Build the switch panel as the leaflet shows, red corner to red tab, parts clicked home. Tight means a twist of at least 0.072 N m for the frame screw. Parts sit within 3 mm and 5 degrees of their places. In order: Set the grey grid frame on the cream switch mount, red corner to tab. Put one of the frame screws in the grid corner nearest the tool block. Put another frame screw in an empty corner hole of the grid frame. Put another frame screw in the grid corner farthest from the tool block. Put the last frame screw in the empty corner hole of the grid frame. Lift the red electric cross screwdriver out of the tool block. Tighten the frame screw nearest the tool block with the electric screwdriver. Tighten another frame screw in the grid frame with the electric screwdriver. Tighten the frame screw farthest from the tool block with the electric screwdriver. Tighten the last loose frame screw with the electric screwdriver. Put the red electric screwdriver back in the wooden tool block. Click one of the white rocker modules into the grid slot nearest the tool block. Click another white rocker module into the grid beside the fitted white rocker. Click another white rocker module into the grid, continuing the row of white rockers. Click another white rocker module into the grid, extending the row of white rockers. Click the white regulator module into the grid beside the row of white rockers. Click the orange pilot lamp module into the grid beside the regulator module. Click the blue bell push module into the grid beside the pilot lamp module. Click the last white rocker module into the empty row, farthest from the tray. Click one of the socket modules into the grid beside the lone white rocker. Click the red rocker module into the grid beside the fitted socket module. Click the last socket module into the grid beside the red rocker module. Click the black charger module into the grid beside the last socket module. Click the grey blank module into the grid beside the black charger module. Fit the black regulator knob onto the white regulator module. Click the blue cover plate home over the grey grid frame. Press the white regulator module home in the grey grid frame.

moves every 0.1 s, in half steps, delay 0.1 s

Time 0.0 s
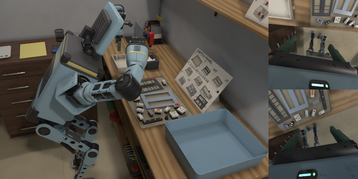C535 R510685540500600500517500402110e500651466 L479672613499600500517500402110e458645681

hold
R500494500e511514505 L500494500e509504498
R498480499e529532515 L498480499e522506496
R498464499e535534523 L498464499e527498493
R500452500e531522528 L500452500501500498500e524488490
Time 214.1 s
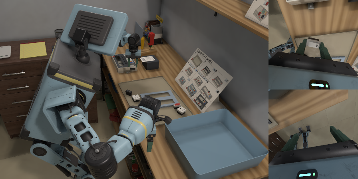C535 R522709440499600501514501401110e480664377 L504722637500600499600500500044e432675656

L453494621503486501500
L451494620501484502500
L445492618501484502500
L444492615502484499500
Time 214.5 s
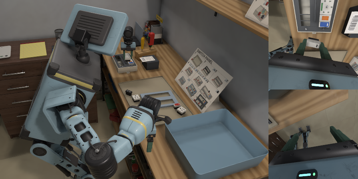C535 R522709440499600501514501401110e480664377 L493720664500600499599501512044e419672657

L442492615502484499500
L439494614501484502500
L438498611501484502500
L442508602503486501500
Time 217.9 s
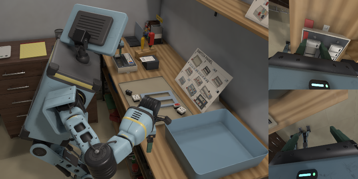C535 R522709440499600501514501401110e480664377 L471740708501600500595499531044e415673657

L499500498
L499496498
hold
hold
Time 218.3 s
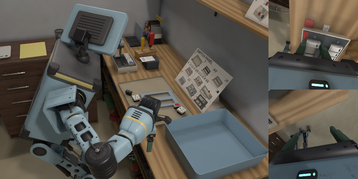C535 R522709440499600500514501401110e480664377 L471740708501600500595499531044e414673657

L499498498
hold
hold
L499500498501500502510
L499500498501500502507
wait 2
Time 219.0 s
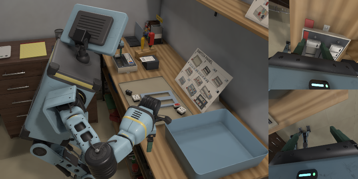C535 R522709440499600501514501401110e480664377 L471740708500600500595500531053e414673657

hold
hold
L500486500
L502472499
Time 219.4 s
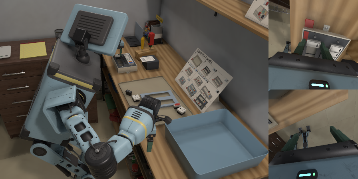C535 R522709440499600501514501401110e480664377 L471740708500600501595500531051e414673657

L506456493500502500500
L513446481500506500503
L532450453500514500500
L551466423498524501500
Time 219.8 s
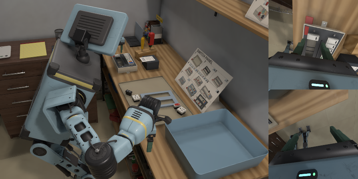C535 R522709440499600501514501401110e480664377 L473730704500600501596500527054e413671657

L563484404498534501500
L569496393500538500500
L568500387500540500500
L564502384498542501500
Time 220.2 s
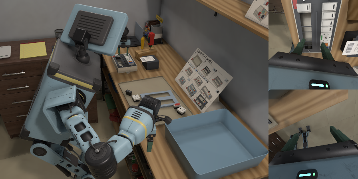C535 R522709440499600501514501401110e480664377 L487727682500600501600500502054e414671657

L560504384497542499500
L555504382497540499500
L551502379498540501500
L546502377500540500500e554514498
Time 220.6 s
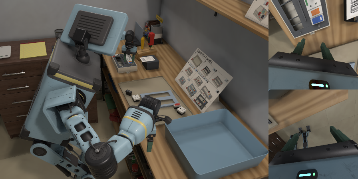C535 R522709440499600501514501401110e480664377 L499727656500600500595500470054e421674657

L541502375500540500500e555512495
L536500375497540499500e564514491
L531504373498540501500
L527504372498540501500
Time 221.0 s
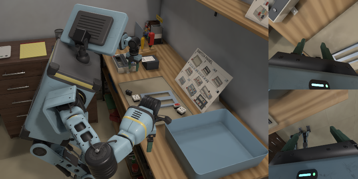C535 R522709440499600500514501401110e480664377 L507728628500600500582500442054e433678655

L521502370497540499500
L517502370500540500500
L512502368500540500500
L508504370498540501500e587520455
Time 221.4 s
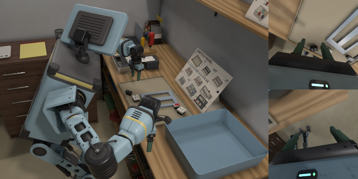C535 R522709440499600500514501401110e480664377 L511728599500600501560501420054e451683650

L506514379498538501500e581518451
L504526391499532498500e571522449
L501544423499520498500e545528463
L499554459498510501500
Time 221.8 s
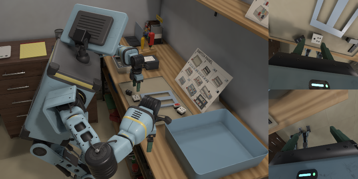C535 R522709440499600501514501401110e480664377 L512732574500600501537501407054e469688639

L500548485
L500534496
L500518500
hold
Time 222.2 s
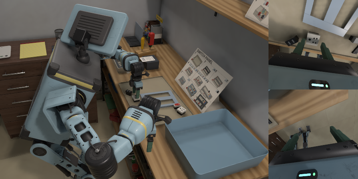C535 R522709440499600501514501401110e480664377 L511742571500600500535500406054e471693636

hold
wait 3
L502504504
L502508505
L502518504
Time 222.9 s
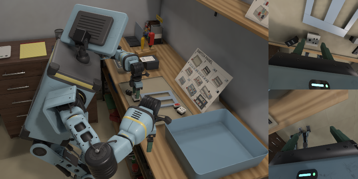C535 R522709440499600501514501401110e480664377 L512742571500600500535500406054e470694636

L501526502
L500522500
L500512500
L500506500
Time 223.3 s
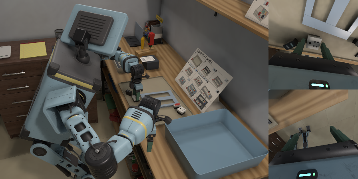C535 R522709440499600501514501401110e480664377 L512746572500600500535500406054e470696636

hold
hold
L502500499500500500460
L500500500500500500460
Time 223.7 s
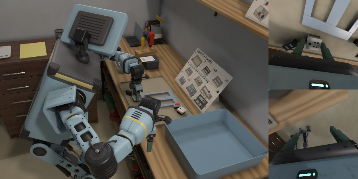C535 R522709440499600501514501401110e480664377 L512747572500600500535500406054e469696636

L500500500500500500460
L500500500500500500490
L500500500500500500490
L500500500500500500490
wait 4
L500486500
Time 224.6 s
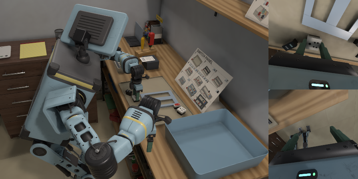C535 R522709440499600501514501401110e480664377 L512747572500600500535500406044e470696636

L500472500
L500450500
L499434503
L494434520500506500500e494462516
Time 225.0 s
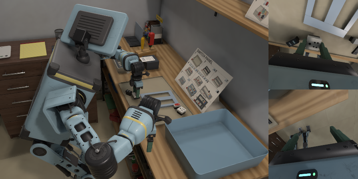C535 R522709440499600501514501401110e480664377 L512739572500600500535500406045e470694636

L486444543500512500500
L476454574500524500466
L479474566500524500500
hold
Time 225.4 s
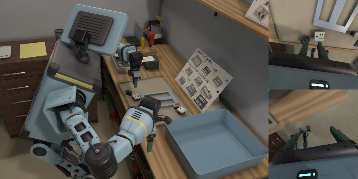C535 R522709440499600501514501401110e480664377 L508727584500600500523500403023e464686643

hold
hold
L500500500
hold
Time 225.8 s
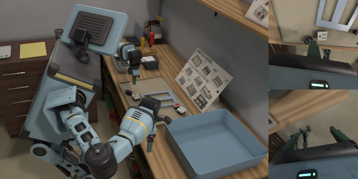C535 R523709440499600501514501401110e480664377 L508727585500600500520500402000e461685645

L502502495500498500540
L506506484500494500540
L511514471500484500540
L518524457500472500540
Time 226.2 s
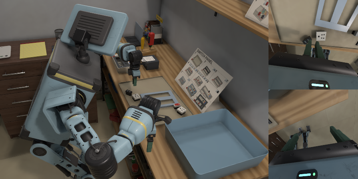C535 R522709440499600501514501401110e480664377 L509728583500600500524500403020e462686644

L517536455500470500500
L511544467500474500500
L505544482500482500500
L502534495
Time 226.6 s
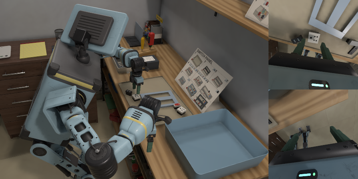C535 R523709440499600501514501401110e480664377 L512736574500600500543500410053e469691638

L500520500
L500508500
hold
hold
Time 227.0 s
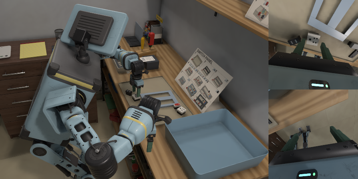C535 R522709440499600501514501401110e480664377 L512740574500600500545500411053e469693637

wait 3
L501510502
L502520504
L502526504
L501528502
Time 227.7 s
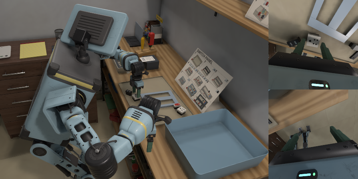C535 R522709440499600501514501401110e480664377 L512743575500600500545500411053e469694637

L500522500
L500512500
hold
hold
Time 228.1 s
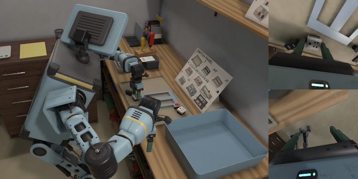C535 R522709440499600501514501401110e480664377 L512747575500600500545500411053e468696637

L500500500500500500460
L500500500500500500460
L500500500500500500460
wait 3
L500500500500500500460
L500500500500500500490
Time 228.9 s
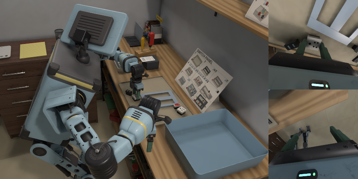C535 R522709440499600501514501401110e480664377 L512747575500600500545500411044e468696637

L500500500500500500490
L500500500500500500490
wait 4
L500488500
L500472500
L500448500e508474503
L500432504500502500500e507464506
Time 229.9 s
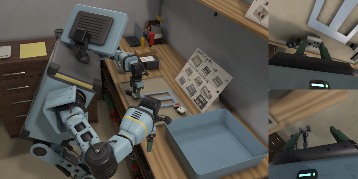C535 R522709440499600501514501401110e480664377 L512743575500600500545500411044e468695637

L499430522500506500500e494462516
L499438547500514500500
L499454581500528500500
L498468610500540500500
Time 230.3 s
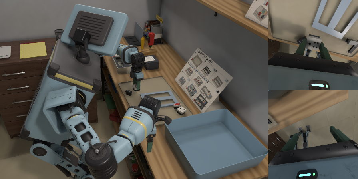C535 R522709440499600501514501401110e480664377 L512728582500600500537500407044e467687641

L496482624501546502500
L493488628503550501500
L488490630503550501500
L482490628502550499500
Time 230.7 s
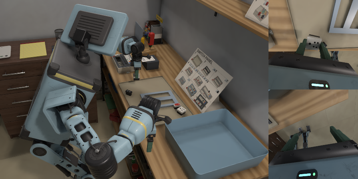C535 R522709440499600501514501401110e480664377 L511724609500600500502500400044e450682650

L476492629502550499500
L471490627503550501500
L464490625503550501500
L458490623503550501500
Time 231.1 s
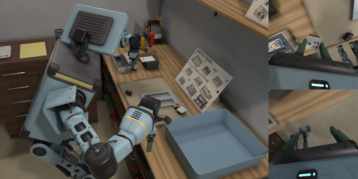C535 R522709440499600501514501401110e480664377 L506722638500600500465500406044e434678655

L452490620500550500500
L449488617500550500500
L442488615503550501500
L437490613503550501500
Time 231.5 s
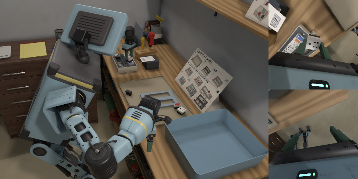C535 R522709440499600501514501401110e480664377 L496720664500600499433500426044e421674657

L432492609501550502500
L431494605501550502500
L434504597502544499500
L440518586502538499500
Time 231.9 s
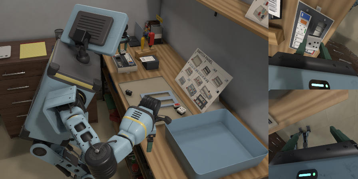C535 R522709440499600501514501401110e480664377 L481718688500600499411500455044e413670657

L458536558501526502500
L479550531501512502500
L492546512
L499532503
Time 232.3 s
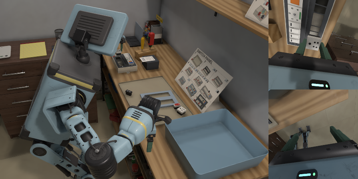C535 R522709440499600501514501401110e480664377 L474727700500600500405500470044e410670656

L501516497
L501506497
hold
hold
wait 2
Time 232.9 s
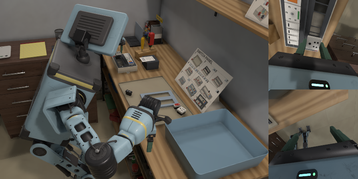C535 R522709440499600501514501401110e480664377 L474730700500600500405500469044e410670656

hold
L500508500500502500500
L500518500
L500522500
L500524500
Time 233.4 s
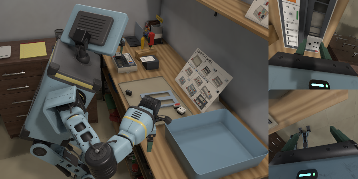C535 R522709440499600501514501401110e480664377 L474732700500600500405500470044e411670656

L500524500
L500522500
L500520500
L500518500
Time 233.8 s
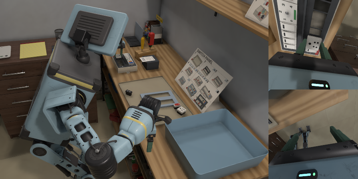C535 R522709440499600501514501401110e480664377 L473738700500600500405500470044e411671656

L500514500
L500510500
hold
hold
L500518500
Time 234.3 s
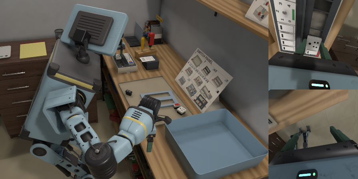C535 R522709440499600501514501401110e480664377 L474740700500600500405500470044e412671656

L500530500
L500530500
L500526500
L500512500
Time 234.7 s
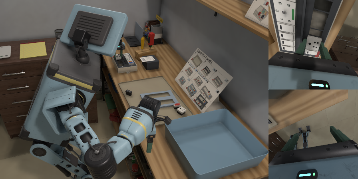C535 R522709440499600501514501401110e480664377 L473740700501600500405501470044e412672656

L500498500
L500496500
L500494500
L500496500
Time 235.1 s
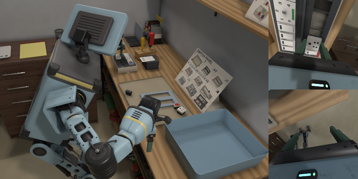C535 R522709440499600501514501401110e480664377 L473740700500600500405500470044e411671656

L500498500
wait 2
L500498500500500500510
L500498500500500500507
hold
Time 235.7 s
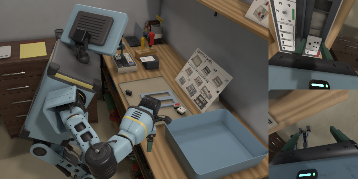C535 R522709440499600501514501401110e480664377 L473740700501600500405501470054e411671656

hold
hold
hold
L500488500
L501474497
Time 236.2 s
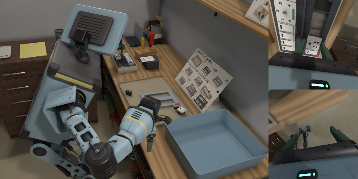C535 R522709440499600501514501401110e480664377 L474740700501600500405501470051e411671656

L506458493
L513448481501500502503
L533454455500498500500
L551468427
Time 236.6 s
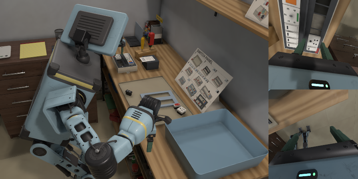C535 R522709440499600501514501401110e480664377 L475731698500600500405500470053e410670656

L565480410500498500500
L574490400500496500500
L576498394
L575502392498496501500
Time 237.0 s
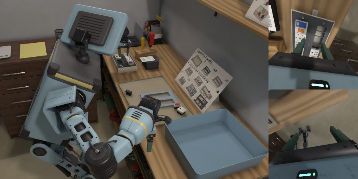C535 R522709440499600501514501401110e480664377 L488726679500600501405500468054e414671657

L576504394
L573504398499496498500e566526497
L563502411e563518494
L551500427
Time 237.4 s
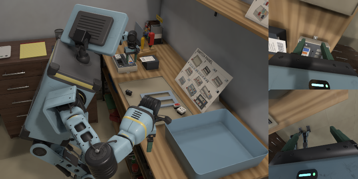C535 R522709440499600500514501401110e480664377 L504727655500600500406500465054e427678656

L535502450498498501500
L522502471
L510500487
hold
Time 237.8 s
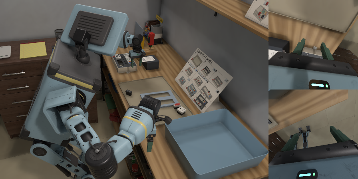C535 R523709440499600501514501401110e480664377 L512727643500600500407500464054e437681655

hold
hold
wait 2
L501502502
hold
